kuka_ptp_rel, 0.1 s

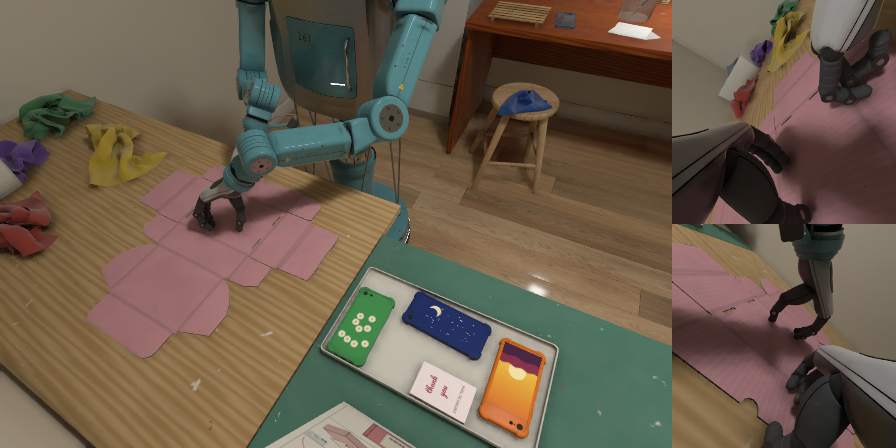R joints 25 4 -46 109 -18 -91 48, 460 -32 -1, 8 -1 -100, 99 -7 8, 29, tips 16 16 107, 16 74 108, 6 44 74. L joints 56 7 -43 67 47 -62 -40, 610 15 18, 23 6 -97, -35 94 -3, 52, tips 14 -13 124, 20 -81 126, 4 -79 125. Torso joints 271. Base. Camera 961 566 664, -54 -38 -75, -51 86 -6

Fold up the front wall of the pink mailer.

R: GRIP(13.6)
L: GRIP(52.3)
L: SET_thumb({thumb_x -5.8, thumb_y -5.7, thumb_z 0.6})
L: SET_index({index_x -1.5, index_y 1.7, index_z 0.0})
